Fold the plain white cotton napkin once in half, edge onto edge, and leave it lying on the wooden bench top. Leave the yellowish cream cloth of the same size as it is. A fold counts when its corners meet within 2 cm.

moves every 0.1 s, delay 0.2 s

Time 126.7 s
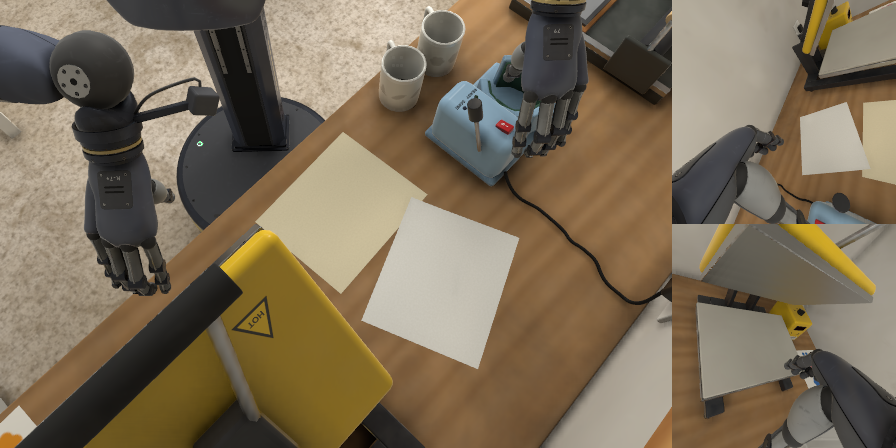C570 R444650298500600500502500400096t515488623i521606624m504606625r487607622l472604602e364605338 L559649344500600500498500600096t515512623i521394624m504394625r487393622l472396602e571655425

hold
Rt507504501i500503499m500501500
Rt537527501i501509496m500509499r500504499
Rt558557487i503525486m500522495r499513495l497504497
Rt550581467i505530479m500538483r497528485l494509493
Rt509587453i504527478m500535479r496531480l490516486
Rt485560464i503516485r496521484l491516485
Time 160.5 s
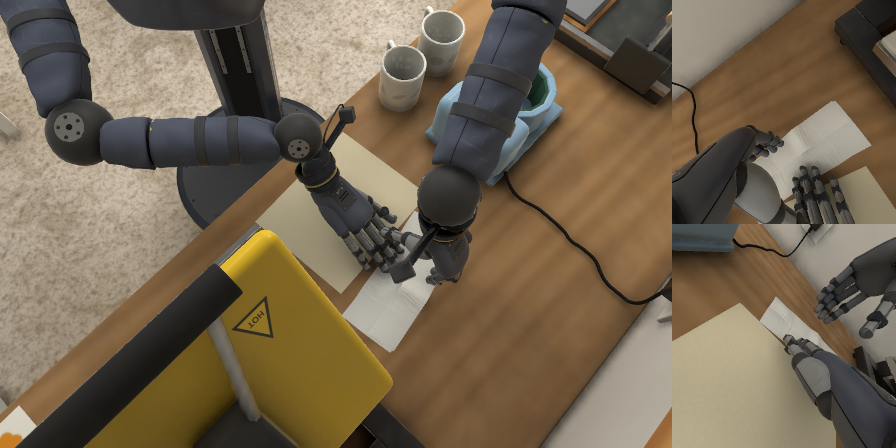C570 R503716326494599490579499438030t556604574i526644597m504654601r482645597l460623585e406661343 L527693306458585530430448549096t515511623i521396625m504396626r487397623l472402605e556604373

Rm501494505 L500521500
Rm501494506 L500520500
L500514500
L499509500e496498496
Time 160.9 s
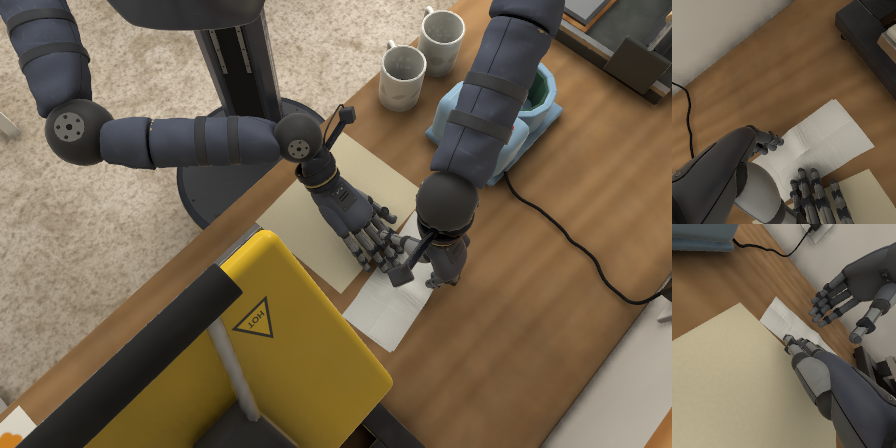C570 R503716326494599490579499438030t556604574i526644597m504654601r482645597l460623585e406661343 L527698306458585530430448549096t515512623i521395624m504394626r487393621l472396602e555606371

L499506500e495496496
R499502500 L500503500e498498498
L500502500
Rm501495507 Lm500498500
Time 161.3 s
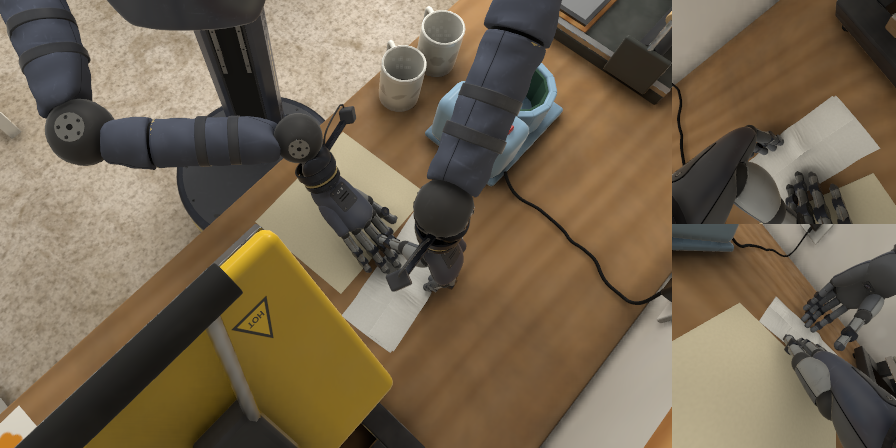C570 R503716326494599490579499438030t556604574i526644597m504653601r482645597l460623585e406661343 L526702306458585530430448549096t515512623i521395624m504395625r487393621l472396602e554606369

hold
hold
Lm501498500
Rm501495505 Lm501498499
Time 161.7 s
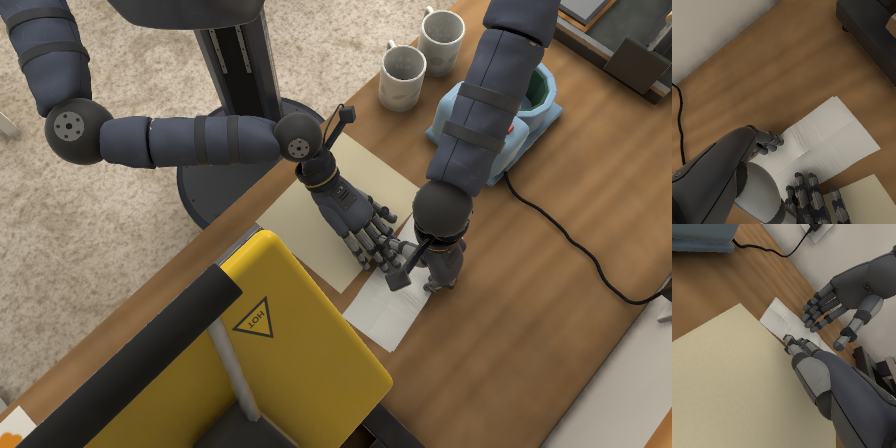C570 R503716326494599490579498438030t556604574i526644597m504654602r482645597l460623585e406661343 L526702306458586530430448549096t515512623i521395624m504395625r487393621l472396602e554606369

Rm501495504 Lm501497499
Rm501495504 L500502500
Rm501494505 L502502498
Rm501494504 L504502497499500499500
Rm501495503 L506503495498500498500m500496500
Rm501497500 L508503494498500498500
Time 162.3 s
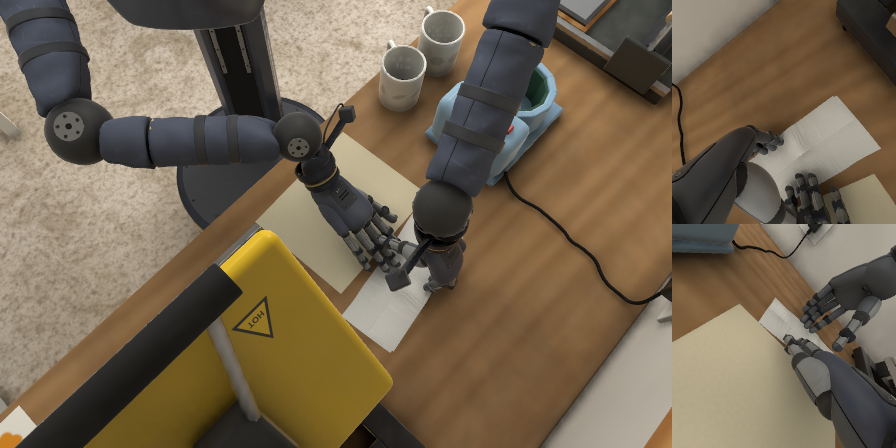C570 R503716326494599489579498438029t556604574i526644597m504652604r482645597l460623585e406661343 L527702306458586530430448549096t515512623i521395624m504395625r487393621l472396602e554606369

Rm501498500 L509504493498500497500m500495500
Rm501497502 L510504493497500496500m500494500
Rm501496504 L510504493497500496500m500493500
L511504493498500497500m500492499
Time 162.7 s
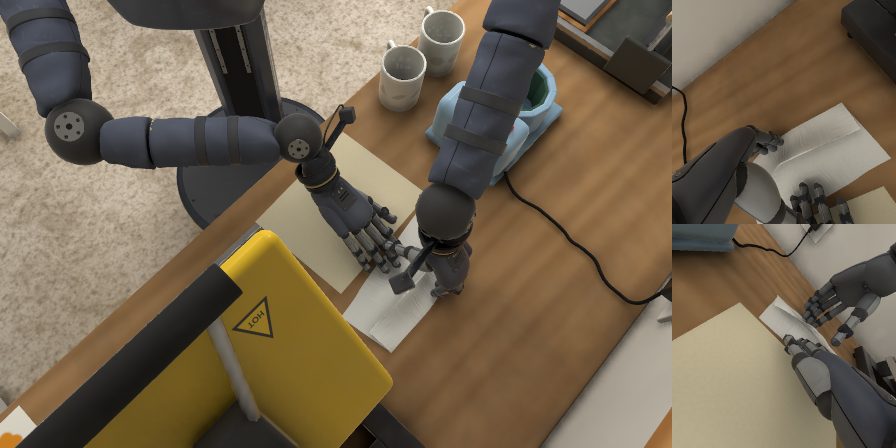C570 R503716326493599490579499438030t556604574i526644597m505653600r482645597l460623585e406661343 L530703303461588527428453551096t515512623i521395624m504397625r487393621l472396602e553606368

L508504495499500498500m500492499
Rm500496506 L504504497
L502504499500500500500m500492499
Rm500494507
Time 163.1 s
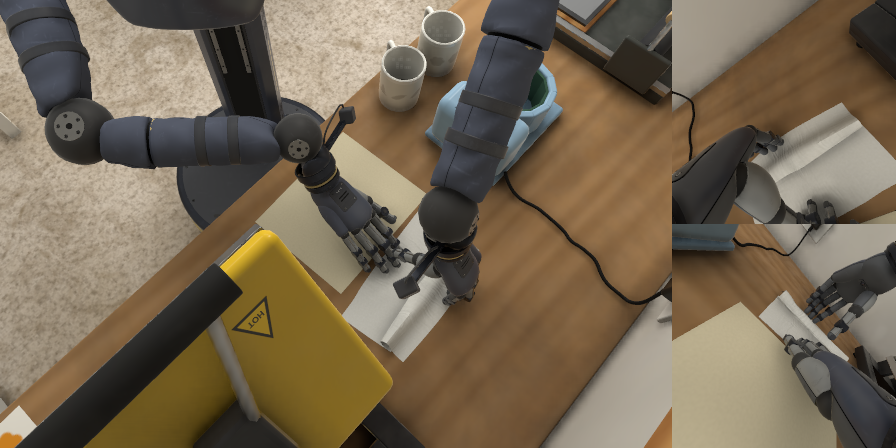C570 R503716326493599490579499438030t556604574i526644597m505653600r482645597l460623585e406661343 L534704301466591524426459552096t515512623i521395624m504395626r487393621l472396602e552606367

Rm501496505
Lm499492498
Rm501497505
Lm499492498
hold
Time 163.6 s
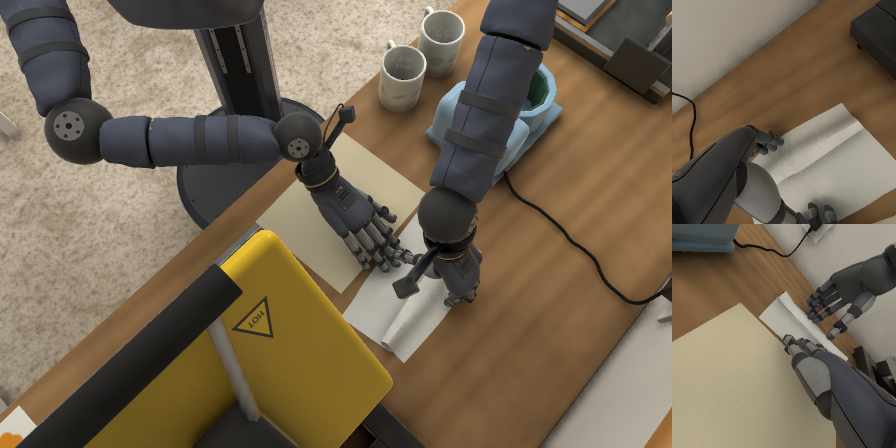C570 R503716326494599490579499438030t556604574i526644597m504653602r482645597l460623585e406661343 L534704300467592523425460553096t515512623i521395624m504394626r487393621l472396602e552605367

L503504499500500500500
Rm500497503 L509505495499500498500
L514505490497500496500
L517506488496500495500m500495500
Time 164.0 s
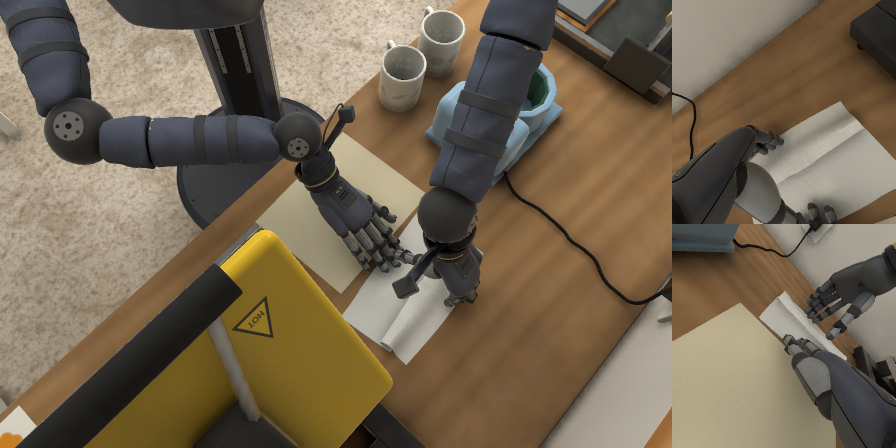C570 R503716326494599490579499438030t556604574i526644597m505654602r482645597l460623585e406661343 L534704300468592523425460553096t515512623i521395624m504392625r487393621l472396602e552605367

Rm501495505 L517506488496500494500m500496500
L516506489496499495500m500497500
L513506490497499496500m500499500
L510505493498500497500
